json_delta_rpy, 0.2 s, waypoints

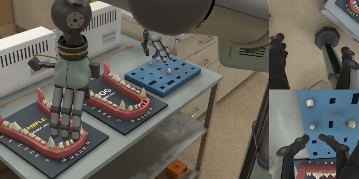R 368 -626 94, -1 0 -100, -86 51 0, 21, tips 0 -20 146, 23 102 129, 0 18 146, -23 103 129. L 425 316 403, 0 0 -100, 0 -100 0, 126, tips 0 76 145, 23 -74 147, 0 -74 147, -23 -74 147. Base. Camera 203 929 882, 13 -83 -54, -98 -18 5

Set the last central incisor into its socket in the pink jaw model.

{"right": {"position": {"x": 0.7, "y": -10.8, "z": -13.3}, "rotation": {"roll": -0.1, "pitch": -0.1, "yaw": 0.0}, "thumb": {"thumb_x": 0.0, "thumb_y": -0.2, "thumb_z": -0.1}, "index": {"index_x": 0.0, "index_y": -0.2, "index_z": 0.2}, "middle": {"middle_x": 0.0, "middle_y": 0.1, "middle_z": 0.0}, "ring": {"ring_x": 0.0, "ring_y": -0.2, "ring_z": 0.4}}, "left": {"position": {"x": 0.2, "y": 0.0, "z": -0.2}}, "base": {"forward": 0.0, "left": -0.1, "turn_left": 0.0}}
